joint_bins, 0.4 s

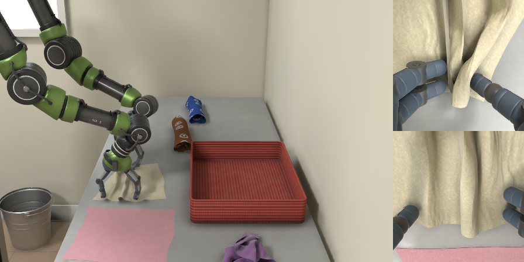R joints -14 15 53 10 -106 14, 434 -111 816, 0 0 -100, 100 -1 0, 87, tips 0 -51 146, 12 53 146, -12 54 146. L joints -15 16 50 10 -106 14, 436 104 815, -1 0 -100, -100 1 1, 22, tips 0 19 142, 12 -20 145, -12 -20 144. Torso joints 815. Base. Camera 677 -1503 1587, 0 93 -37, 100 0 0

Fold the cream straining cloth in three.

128 128 127 128 128 128 68 128 152 124 128 103 127 128 104 127 128 128 128 128 128 128 138 128 148 130 128 108 130 128 108 130 128 128 128 128
